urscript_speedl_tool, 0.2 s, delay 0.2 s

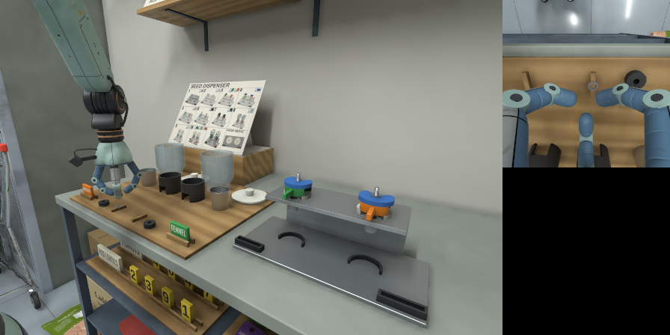R -358 257 647, 1 100 -1, -42 1 91, 25, tips 0 -21 133, 18 10 133, -18 10 132. Base. Camera 311, 0 26 96, 100 0 0

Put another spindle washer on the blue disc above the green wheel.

speedl(in_tool([0.002, 0.001, 0.000, 0.00, 0.00, 0.00]), a=5)
rq_move(210)
set_thumb([0.000, 0.000, 0.000])
set_index([0.000, 0.000, 0.000])
set_middle([0.000, 0.000, 0.000])
set_base([0.000, 0.000, 0.00])
